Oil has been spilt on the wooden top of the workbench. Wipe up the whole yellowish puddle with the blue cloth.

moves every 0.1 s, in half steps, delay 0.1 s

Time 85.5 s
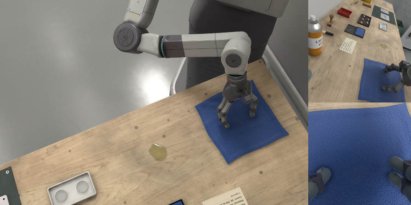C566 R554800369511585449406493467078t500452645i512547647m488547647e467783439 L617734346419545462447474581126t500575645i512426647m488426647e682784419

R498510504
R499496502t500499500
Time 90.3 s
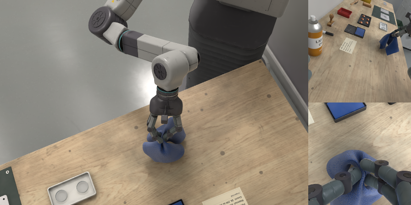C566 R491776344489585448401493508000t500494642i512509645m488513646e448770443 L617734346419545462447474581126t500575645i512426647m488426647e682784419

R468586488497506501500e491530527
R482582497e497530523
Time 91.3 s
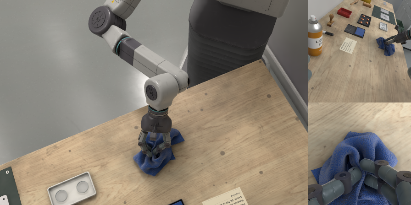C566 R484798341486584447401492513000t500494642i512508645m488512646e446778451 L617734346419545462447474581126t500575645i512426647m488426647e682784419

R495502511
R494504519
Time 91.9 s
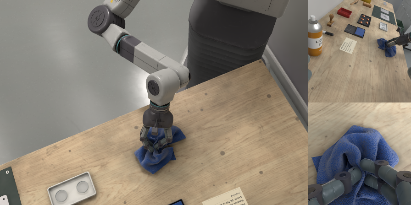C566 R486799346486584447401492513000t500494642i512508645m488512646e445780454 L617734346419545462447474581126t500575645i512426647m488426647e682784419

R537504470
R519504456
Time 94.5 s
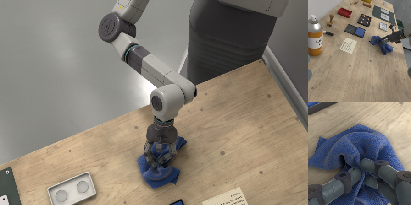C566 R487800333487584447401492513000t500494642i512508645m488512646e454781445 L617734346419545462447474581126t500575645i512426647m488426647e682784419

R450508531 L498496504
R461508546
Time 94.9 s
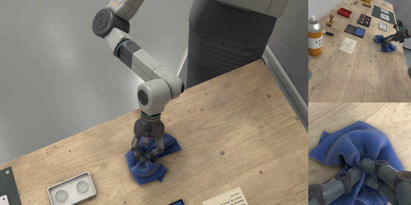C566 R478800339487584447401492513000t500494642i512508645m488512646e448782452 L617734346419545462447474581126t500575645i512426647m488426647e682784419

R522508551
R538510538 L499498502
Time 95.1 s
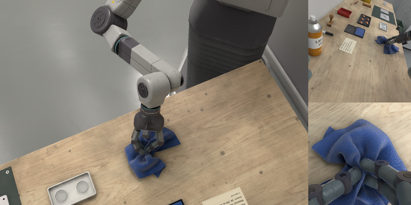C566 R479800345486583447401492513000t500494642i512508645m488512646e446784455 L617734346419545462447474581126t500575645i512426647m488426647e682784419

R550508519
R554508501
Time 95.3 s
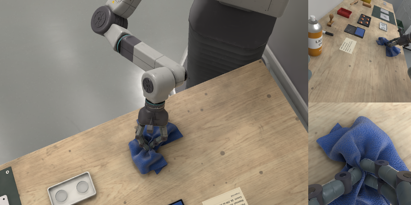C566 R483800348486583447401492513000t500494642i512509645m488512646e446786457 L617734346419545462447474581126t500575645i512426647m488426647e682784419

R542508483
R530508476
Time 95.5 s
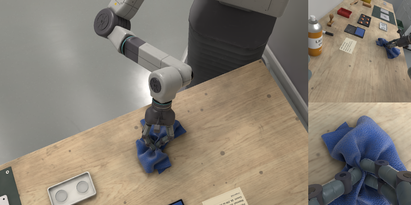C566 R489800346486584447401492513000t500494642i512509645m488512646e451786453 L617734346419545462447474581126t500575645i512426647m488426647e682784419

R516508483
hold
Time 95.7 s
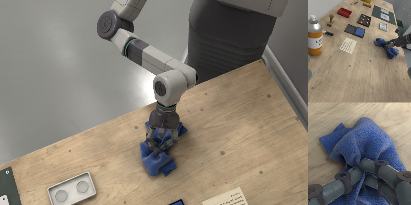C566 R491800344486584447401492513000t500494642i512509645m488512646e452786452 L617734346419545462447474581126t500575645i512426647m488426647e682784419

L497496503
hold
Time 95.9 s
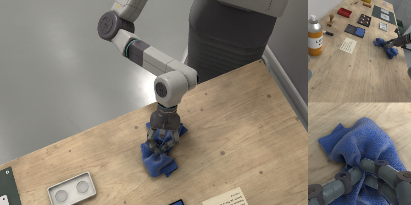C566 R491800344486584447401492513000t500494642i512509645m488512646e452786451 L617734346419545462447474581126t500575645i512426647m488426647e682784419

R502504501
R507486503
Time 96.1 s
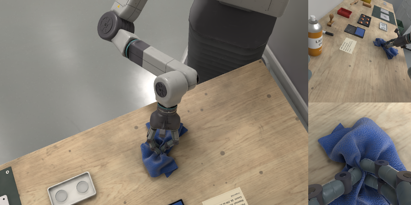C566 R491800344486584447401492513000t500494642i512509645m488512646e452786451 L617734346419545462447474581126t500575645i512426647m488426647e682784419

R515462506501498498500
R522430509501494498500e503474477
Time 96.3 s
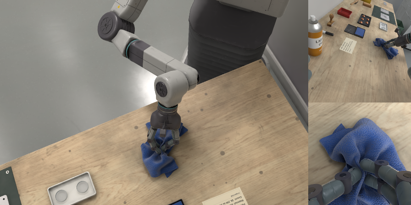C566 R492799344486584448401492513000t500494642i512508645m488512646e453786451 L617734346419545462447474581126t500575645i512426647m488426647e682784419

R529410514500490500500i500482492e501464472
R541406522500486500500e507466468 L499496506
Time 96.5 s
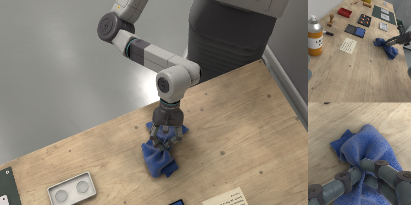C566 R494790345488584447401492510000t500494642i512508645m488512646e453784448 L617734346419545462447474581126t500575645i512426647m488426647e682784419

R554416527501482498500e516472468
R568430529501480498500t500518490e522478468
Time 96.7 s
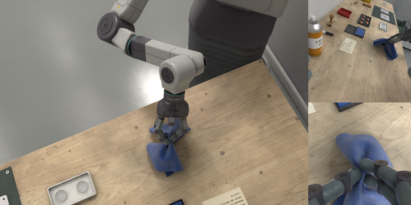C566 R499781347491584447400492505000t500494642i512508646m488512646e453780445 L617734346419545462447474581126t500575645i512426647m488426647e682784419

R583446535500480500500e528484471
R590470539502480501500m500484492e532494472
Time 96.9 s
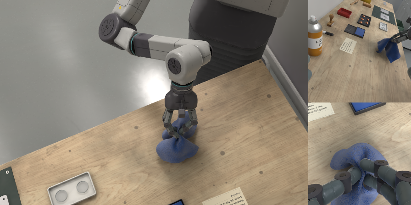C566 R507774350495584447400493497000t500494642i512508646m488512646e455777442 L617734346419545462447474581126t500575645i512426647m488426647e682784419

R594484540502480501500e536500476
R596494541500480500500e537504479
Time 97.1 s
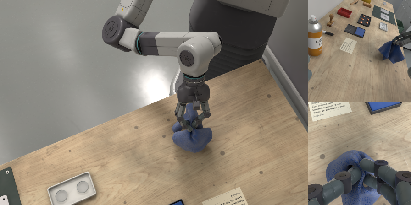C566 R517772354499585447401492490000t500494642i512508646m488511646e459777439 L617734346419545462447474581126t500575645i512426647m488426647e682784419

R596496541501480498500e538504482
R592508539503480499500e538508483
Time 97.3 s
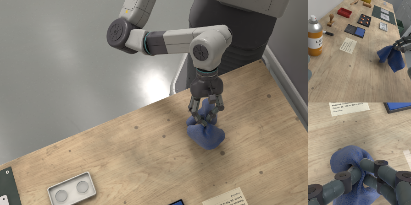C566 R528772358503585447402492483000t500494642i512508646m488511646e463777437 L617734346419545462447474581126t500575645i512426647m488426647e682784419

R592520539503478499500e537512490
R586540537500478500500e531520498
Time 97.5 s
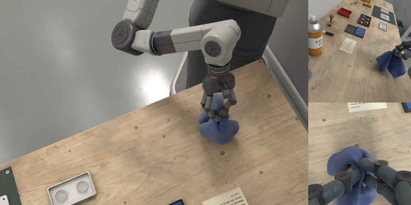C566 R538773362507585448403493476000t500494642i512508646m488511645e467778435 L617734346419545462447474581126t500575645i512426647m488426647e682784419

R575554532500482500500e524526506
R558568527501488498500e519530512
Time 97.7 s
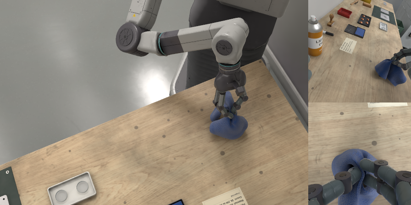C566 R547778366511585449405493468000t500494642i512508646m488511645e470780435 L617734346419545462447474581126t500575645i512426647m488426647e682784419

R547572522e515532515
R532564516e511526515
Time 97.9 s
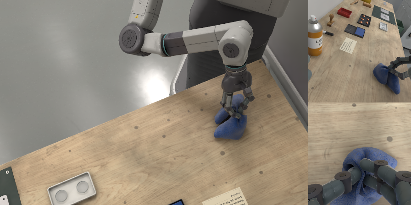C566 R553786368513585449407493465000t500494642i512508646m488511645e472783436 L617734346419545462447474581126t500575645i512426647m488426647e682784419

R519546511
R508524506
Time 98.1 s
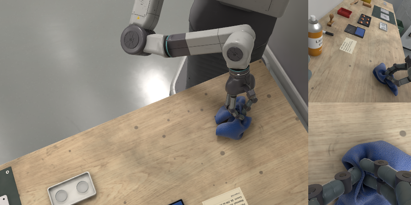C566 R556792369513585450407493465000t500494642i512508646m488511645e473786438 L617734346419545462447474581126t500575645i512426647m488426647e682784419

R501508503500500500500
hold
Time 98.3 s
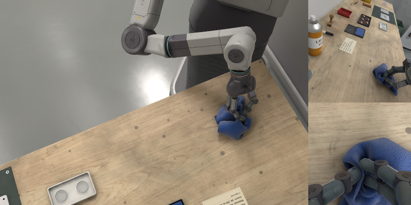C566 R557794370513585449407494465000t500494642i512508646m488511645e473787439 L617734346419545462447474581126t500575645i512426647m488426647e682784419

hold
Rt500517491
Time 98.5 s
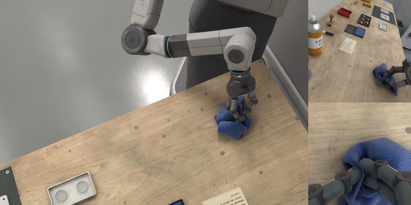C566 R557795370513585450407493465000t500494642i512508646m488511645e473787439 L617734346419545462447474581126t500575645i512426647m488426647e682784419

Rt500510495i500490495m500491496
Rt500495500i500504499m500502499
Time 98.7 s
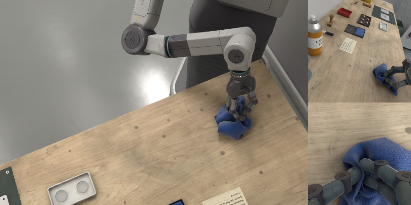C566 R557795370513585450407493465000t500494642i512508646m488511645e473787439 L617734346419545462447474581126t500575645i512426647m488426647e682784419

Rt500484503i500513501m500510501
Rt500482503i500515501m500512501
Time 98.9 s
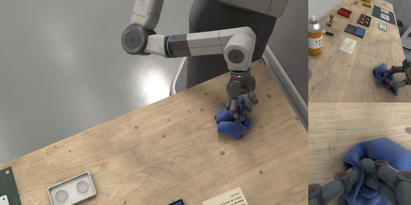C566 R557795370513585450407493465002t500492642i512510645m488513645e473787439 L617734346419545462447474581126t500575645i512426647m488426647e682784419

Rt500483503i500513501
Rt500493501i500506500m500508501
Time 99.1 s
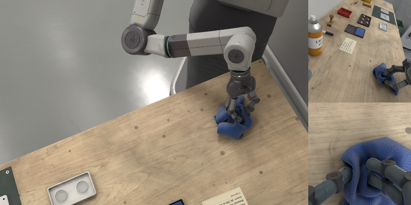C566 R557795370513585450407493465023t500479645i512520646m488520646e473787439 L617734346419545462447474581126t500575645i512426647m488426647e682784419

Rt500499500m500505501
R498494504t500498500i500503500m500506500
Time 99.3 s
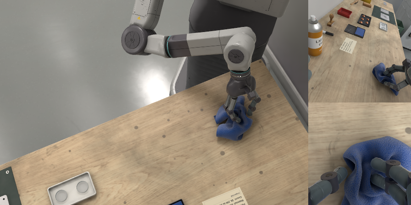C566 R557795370513585450407493465032t500475646i512523646m488523646e473787439 L617734346419545462447474581126t500575645i512426647m488426647e682784419

R498482504t500492500i500509500m500508500
R500466504t500487500i500514500m500512500
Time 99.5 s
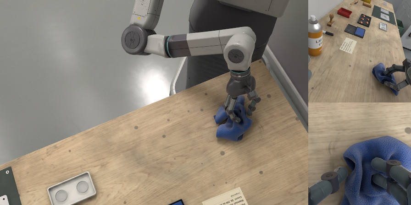C566 R557794370513585450407493465034t500474646i512524646m488526647e473787439 L617734346419545462447474581126t500575645i512426647m488426647e682784419

R500446504t500483500i500517500m500515500
R498430510t500482500i500518500m500518500
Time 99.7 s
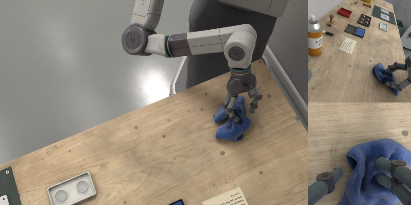C566 R557790370513585449407493465050t500466646i512533646m488533647e474786438 L617734346419545462447474581126t500575645i512426647m488426647e682784419

R491414522t500481500i500519500m500519500e503464473
R485410535t500481500i500519500m500519500e480440470
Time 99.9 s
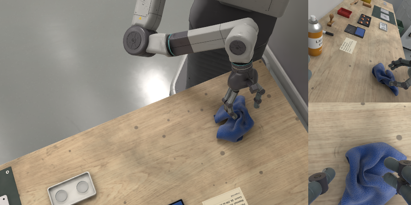C566 R557782371513585450407494465071t500455646i512543647m488543647e476784436 L617734346419545462447474581126t500575645i512426647m488426647e682784419

R478418545t500485500i500515500m500514500e459426474
R478430551e453426482
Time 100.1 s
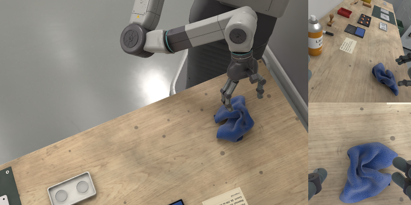C566 R555773375513585449407493465094t500444646i512555647m488555647e474778433 L617734346419545462447474581126t500575645i512426647m488426647e682784419

R479452548e458440491
R485464539t500499500e467450497
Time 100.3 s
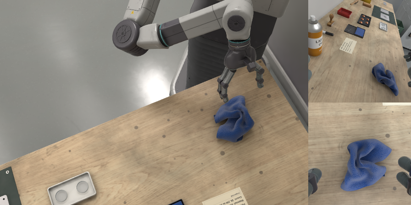C566 R553766380513585449407493465105t500438646i512560647m488560647e469771431 L617734346419545462447474581126t500575645i512426647m488426647e682784419

R492482523e481472498
R496492509
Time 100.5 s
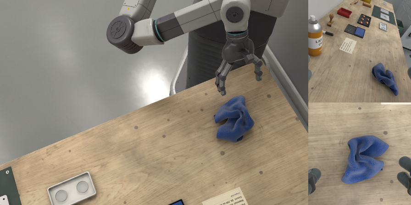C566 R551763384513585449407493465105t500438646i512561647m488560647e464764430 L617734346419545462447474581126t500575645i512426647m488426647e682784419

hold
hold
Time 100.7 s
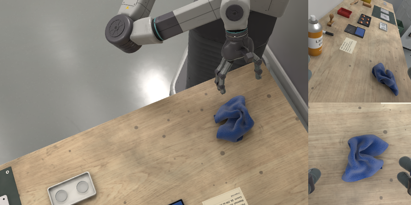C566 R551763384513585449407493465106t500438646i512561647m488560647e464764430 L617734346419545462447474581126t500575645i512426647m488426647e682784419

hold
hold
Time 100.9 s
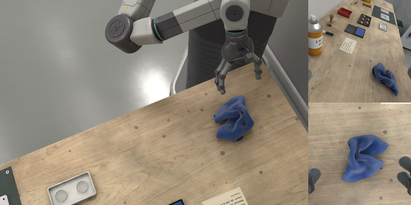C566 R551763384513585449407493465106t500438646i512561647m488560647e464764430 L617734346419545462447474581126t500575645i512426647m488426647e682784419

hold
hold
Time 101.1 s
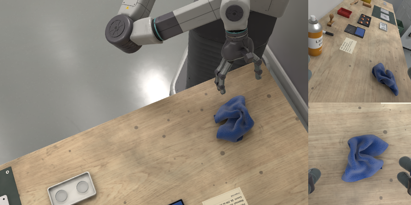C566 R551763384513585449407493465106t500438646i512561647m488560647e464764430 L617734346419545462447474581126t500575645i512426647m488426647e682784419

hold
hold
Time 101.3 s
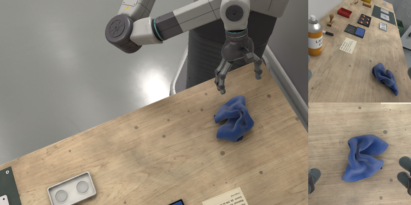C566 R551763384513585449407493465106t500438646i512561647m488560647e464764430 L617734346419545462447474581126t500575645i512426647m488426647e682784419

hold
hold
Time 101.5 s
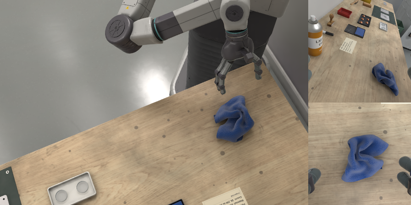C566 R551763384513585449407493465106t500438646i512561647m488560647e464764430 L617734346419545462447474581126t500575645i512426647m488426647e682784419

hold
hold
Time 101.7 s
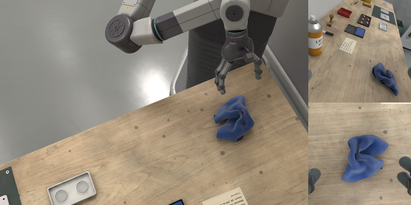C566 R551763384513585449407493465106t500438646i512561647m488560647e464764430 L617734346419545462447474581126t500575645i512426647m488426647e682784419

hold
hold
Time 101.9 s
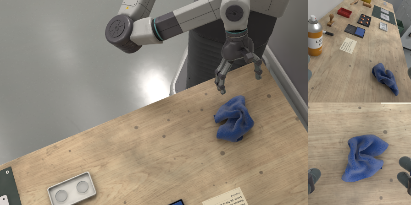C566 R551763384513585449407493465106t500438646i512561647m488560647e464764430 L617734346419545462447474581126t500575645i512426647m488426647e682784419

done
